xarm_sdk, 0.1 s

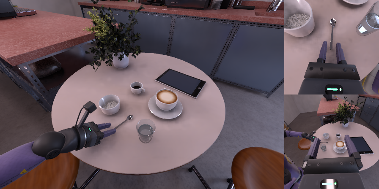R 263 -277 357, 77 63 -7, 63 -77 5, 68. L 398 54 24, 45 -71 -55, -84 -54 0, 24. Camera 152 -17 406, 72 -15 -68, -20 -98 0
right.set_servo_cartesian([262.8, -276.8, 356.9, 143.5, -84.8, 75.7])
right.set_gripper_position(850)
left.set_servo_cartesian([398.1, 53.9, 24.1, 179.6, -56.8, -57.2])
left.set_gripper_position(299)

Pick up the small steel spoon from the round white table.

right.set_servo_cartesian([262.7, -276.9, 356.9, 143.4, -84.8, 75.8])
left.set_servo_cartesian([398.3, 53.7, 19.9, 179.6, -56.8, -57.1])
